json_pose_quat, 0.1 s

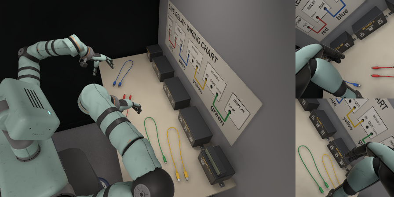R 402 -39 339, 0 0 -100, 100 0 0, 81, tips 13 -10 103, 18 89 104, 3 90 105. L 461 306 291, 0 0 -100, -100 0 0, 81, tips 13 10 103, 18 -89 104, 3 -90 105. Base. Camera 244 -426 926, 36 54 -76, 83 -56 -1
{"right": {"position": [0.402, -0.039, 0.339], "rotation": [0.000, -0.707, -0.707, 0.001], "gripper": 0.081, "thumb": [0.013, -0.010, 0.103], "index": [0.018, 0.089, 0.104], "middle": [0.003, 0.090, 0.105]}, "left": {"position": [0.461, 0.306, 0.291], "rotation": [0.001, 0.708, -0.707, 0.000], "gripper": 0.081, "thumb": [0.013, 0.010, 0.103], "index": [0.018, -0.089, 0.104], "middle": [0.003, -0.090, 0.105]}, "base": [0.000, 0.000, 0.000]}

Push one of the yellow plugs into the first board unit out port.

{"right": {"position": [0.402, -0.039, 0.340]}, "left": {"position": [0.462, 0.306, 0.291], "rotation": [0.001, 0.707, -0.707, 0.000]}}
